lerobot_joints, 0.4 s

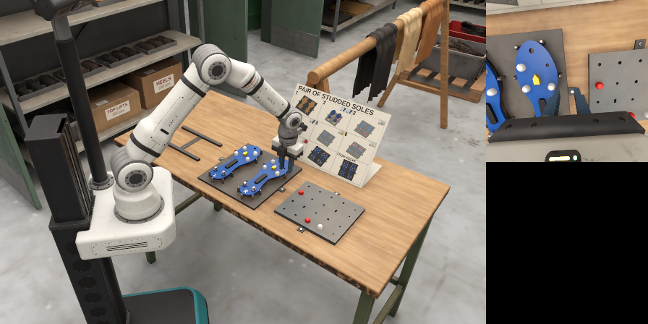R joints -15 38 99 0 43 -26, 602 145 72, 1 1 -100, 65 -76 0, 27. Torso joints 552. Base. Camera 228 -1059 1022, 14 79 -59, 99 -17 0
{"j1.pos": -14.9, "j2.pos": 38.3, "j3.pos": 98.6, "j4.pos": 0.5, "j5.pos": 42.5, "j6.pos": -25.7, "grip.pos": 25, "t1.pos": 551.9, "forward.pos": 0.0, "left.pos": 0.0, "turn_left.pos": 0.0}

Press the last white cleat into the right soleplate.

{"j1.pos": -1.9, "j2.pos": 39.6, "j3.pos": 96.6, "j4.pos": 0.3, "j5.pos": 43.2, "j6.pos": -38.5, "grip.pos": 25, "t1.pos": 551.9, "forward.pos": 0.0, "left.pos": 0.0, "turn_left.pos": 0.0}
